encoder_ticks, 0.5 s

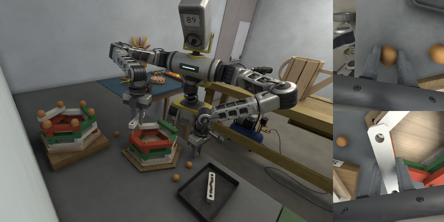R joints 101 19 -101 85 -79 84 -132, 474 -53 155, 0 0 -100, -27 96 0, 24. L joints 97 51 -123 119 80 -64 -37, 363 212 13, 0 0 -100, 97 -26 0, 26. Torso joints 432. Base. Camera 956 367 553, -76 -43 -48, -53 84 9
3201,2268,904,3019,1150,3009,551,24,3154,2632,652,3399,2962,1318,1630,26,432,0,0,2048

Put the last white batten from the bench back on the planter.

3158,2268,884,3020,1115,2968,550,14,3154,2632,652,3399,2962,1318,1630,16,432,0,0,2048
